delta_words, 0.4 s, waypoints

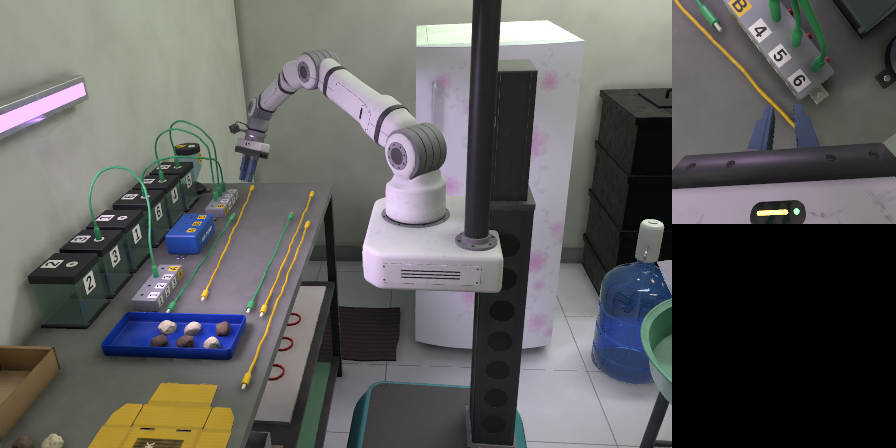R -326 650 1855, -28 91 -31, -76 -1 65, 21. Base. Camera 1518, -2 41 91, 100 5 0

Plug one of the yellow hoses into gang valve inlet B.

R right 15 down 3 away 5 tipaway 19 ccw 14 tipright 13 open 5 B500500500
